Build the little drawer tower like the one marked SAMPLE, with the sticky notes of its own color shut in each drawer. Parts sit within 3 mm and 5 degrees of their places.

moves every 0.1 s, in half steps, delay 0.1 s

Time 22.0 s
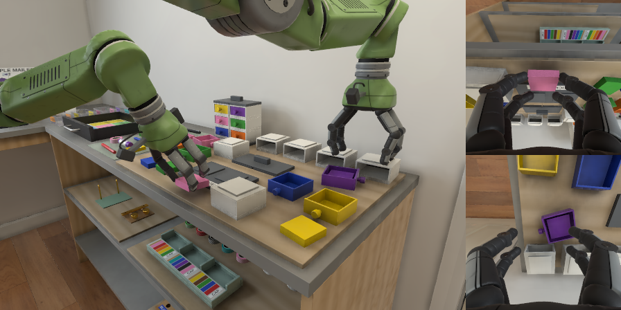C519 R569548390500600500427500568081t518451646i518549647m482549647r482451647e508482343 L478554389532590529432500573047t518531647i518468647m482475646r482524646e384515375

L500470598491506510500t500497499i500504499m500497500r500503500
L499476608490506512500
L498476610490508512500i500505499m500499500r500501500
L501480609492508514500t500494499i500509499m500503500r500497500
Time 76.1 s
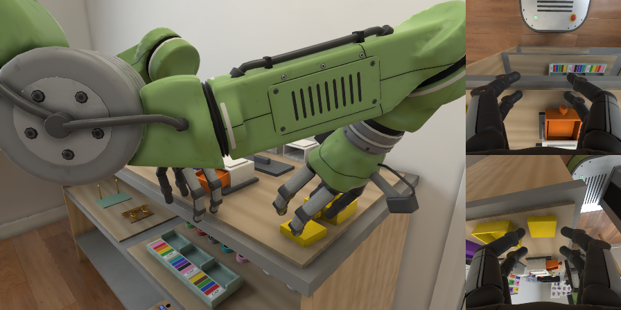C519 R530556345471586541418500443056t518464647i518536647m482536647r482464647e472510306 L482564368505600506431499573075t518545647i518455647m482455647r482545647e404521373

L507492506
L508488509
L508484509
L510484509
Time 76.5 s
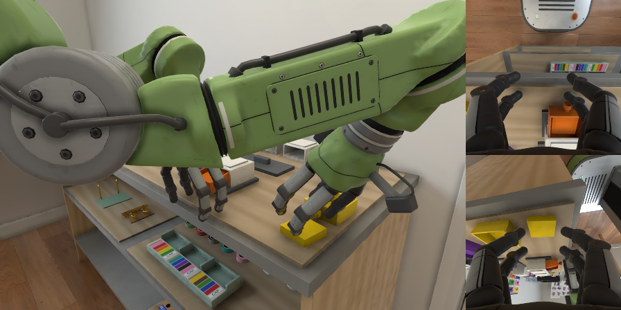C519 R530556345471586541418500443056t518464647i518536647m482536647r482464647e472510306 L484562368505600506431499573075t518545647i518455647m482455647r482545647e407520373

L511484512
L516484517
L520490523
L525496526
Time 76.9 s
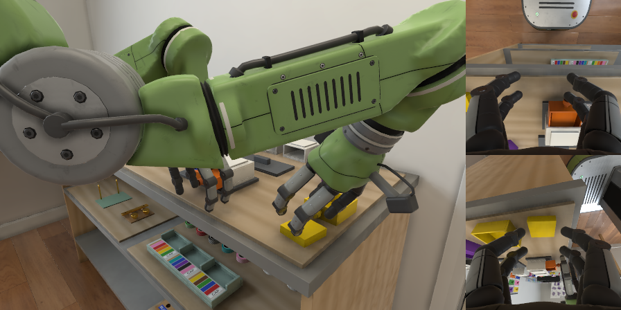C519 R530556345471586541418500443056t518464647i518536647m482536647r482464647e472510306 L488559372506600506431499573075t518545647i518455647m482455647r482545647e411519373

L524500524
L521498521
L512498514
L505500510
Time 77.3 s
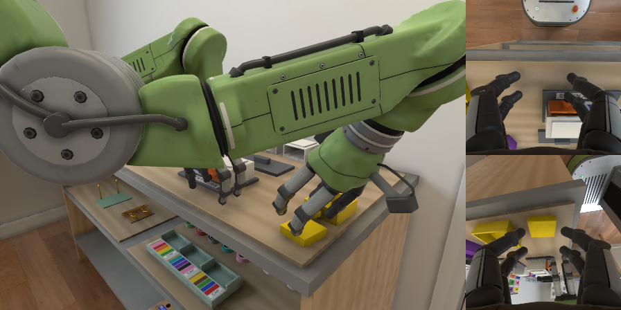C519 R530556345471586541418500443056t518464647i518536647m482536647r482464647e472510306 L493559376505600506431499573075t518545647i518455647m482455647r482545647e415518374

L503500505
hold
hold
hold
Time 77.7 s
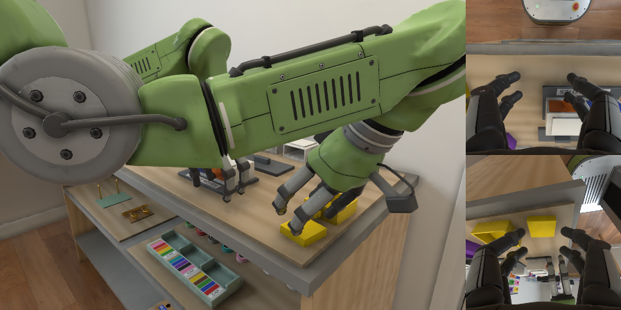C519 R530556345471586541418500443056t518464647i518536647m482536647r482464647e472510306 L494559378505600506431499573075t518545647i518455647m482455647r482545647e416517374

R499510502500498500500 L490496493
R501522504t500503500i500497500m500497500r500503500 L483492487
R499524502500498500500t500505500i500495500m500495500r500505500 L486476492
R498520499t500505500i500495500r500505500 L493460502t500503500i500497500m500497500r500503500
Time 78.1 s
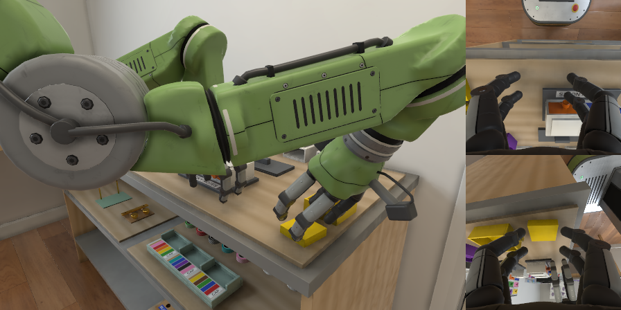C519 R530559345470586541419500442054t518465647i518535647m482535647r482465647e473511306 L492558376506600506432499573075t518545647i518455647m482455647r482545647e415518374

R496512499t500501500i500499500m500499500r500501500 L505454525t500504500i500496500m500496500r500504500
Rt500504499i500494499m500495499r500506499 L515456546499498502500t500503500
Rt500505499i500493499m500493499r500507499 L523468570498498501500
Rt500506499i500492499 L528484588498498501500
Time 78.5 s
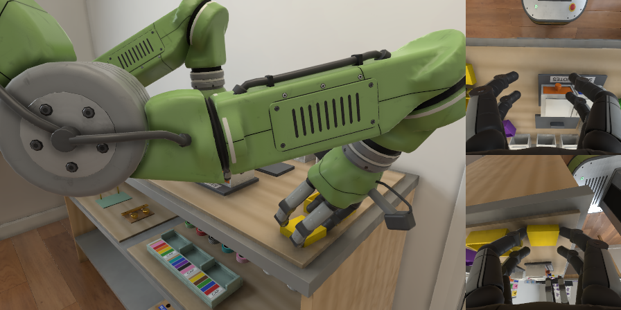C519 R530561345470586541419500442048t518468646i518532647m482529646r482471646e473513306 L495548385505600505431500572081t518549647i518451647m482452647r482549647e420513377

Rt500506499m500495499r500505499 L532492595497496503500
R498496501i500492498 L533496598
R498486499 L531498597499498502500
R498474499 L530498595
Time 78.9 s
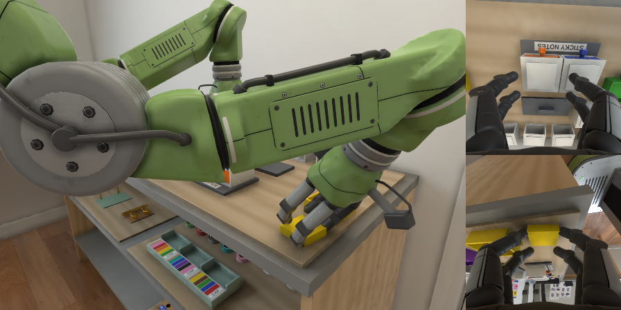C519 R530561345470586541419500442047t518469646i518532647m482525645r482476645e473513306 L502548404503600503430500571081t518549647i518451647m482452647r482549647e428510383

R499456504497500497500 L532496595500498500500
R504444507495498496500 L531496597498496499500
R512452516490496493500e516466509 L531496597498496501500
R521468527485496489500e519470514 L532498593
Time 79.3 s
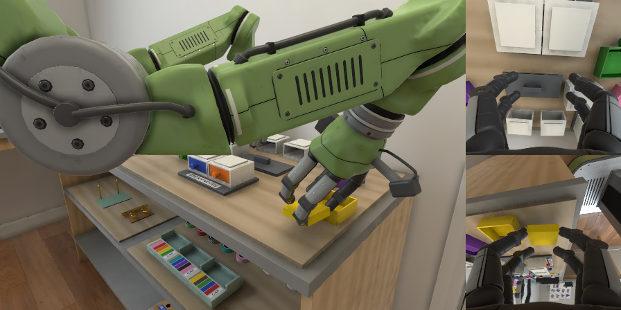C519 R532551347473589537419500441047t518469646i518531646m482524645r482476645e474507307 L510547428500600501428500569082t518549647i518451647m482452647r482549647e440501397

R527478535479496485500e525480522 L529498584500498500500
R532482541476494482500 L523500568
R535486544475494478500 L515496546
R533490541477494479500 L508496528501500498500
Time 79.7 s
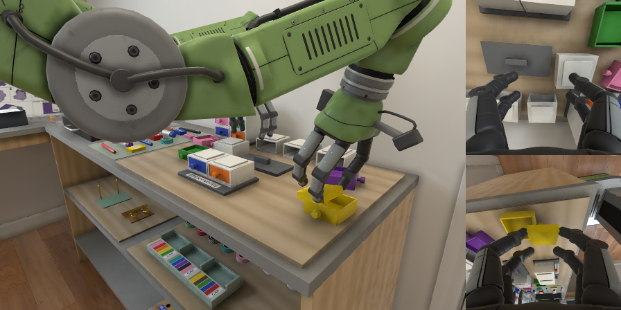C519 R538547354482596522422499438047t518469646i518531646m482524645r482476645e478504311 L515547442500600500427500569082t518549647i518451647m482452647r482549647e447493405

R528490538479494481500 L501498511
R522492530482496484500 L498498501
R515494521489498488500
R509496513493498494500 L498498499
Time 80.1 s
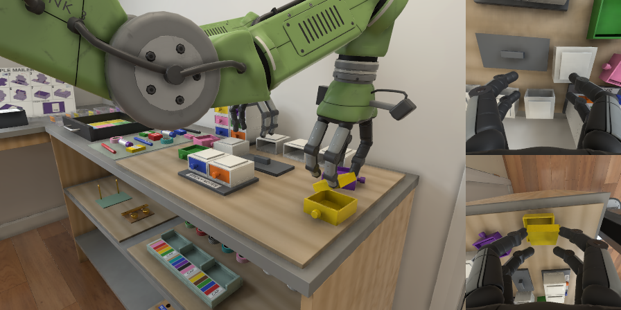C519 R545546361494600506424500435047t518469646i518531646m482524645r482476645e484504319 L516547445500600500427500569082t518549647i518451647m482452647r482549647e448491407

hold
hold
R498498499501500498500
hold
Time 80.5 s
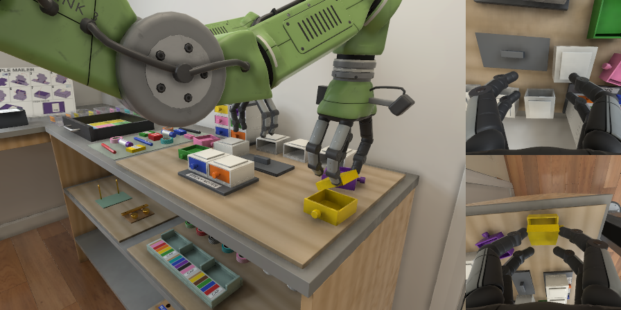C519 R546546362496600504424500435047t518469646i518531646m482524645r482476645e485503320 L516547445500600500427500569082t518549647i518451647m482452647r482549647e448491407

hold
R495512503500498500500
R494528507
R491536510
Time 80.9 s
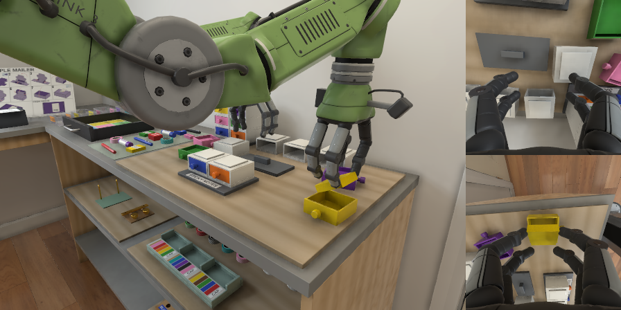C519 R546549363496600504425500434047t518469646i518531646m482524645r482476645e484505320 L516547445500600500427500569082t518549647i518451647m482452647r482549647e448491407

R491538510t500504499i500494499
R490532505t500501500i500498500
R493520502t500499500i500501500m500501500r500499500
R496508501t500499500i500501500m500502500r500498500
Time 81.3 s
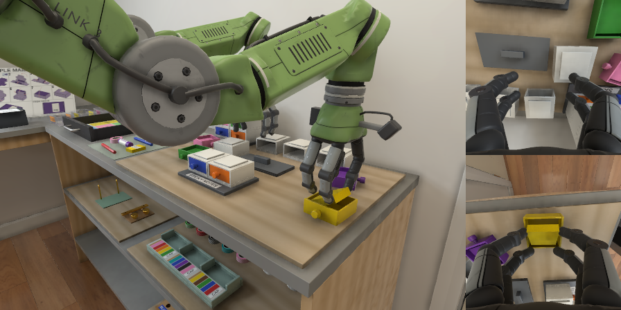C519 R544556365496600504425500434048t518468647i518532647m482525645r482476645e483508320 L516547445500600500427500569082t518549647i518451647m482452647r482549647e448491407

Rt500498500i500502500m500503500r500497500
Rt500498500i500502500m500503500r500497500
Rt500496500i500505500m500507500r500493500
Rt500497500i500503500m500508501r500491501
